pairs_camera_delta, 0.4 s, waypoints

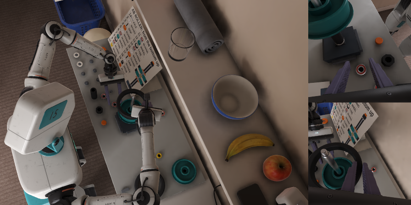R -35 9 1432, -2 -25 97, 98 17 6, 16. L -216 -7 1636, 5 86 50, -96 18 -21, 53. Base. Camera 1586, 13 -39 -91

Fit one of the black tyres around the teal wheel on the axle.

R: position x=-6 y=+19 z=+40 rotation rx=-0.1 ry=-0.2 rz=+0.0 grip=-16 | L: position x=+0 y=+0 z=+0 | base forward=+0 left=+0 turn_left=+0.0
